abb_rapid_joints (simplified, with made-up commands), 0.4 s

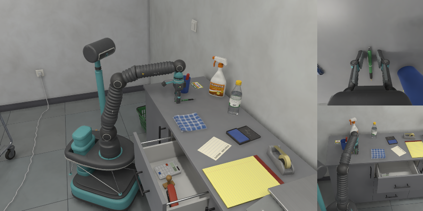R joints -19 9 71 0 100 -12, 512 154 875, -1 0 -100, -51 86 0, 35. Torso joints 141. Camera 858 -1201 1675, -28 81 -52, 94 33 0
MoveAbsJ [-18.8,9.3,71.3,0.0,99.7,-12.1], v10, fine, tool0;
g_MoveTo 35.1;
Set_torso [141.2];

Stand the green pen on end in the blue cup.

g_MoveTo 1.7;
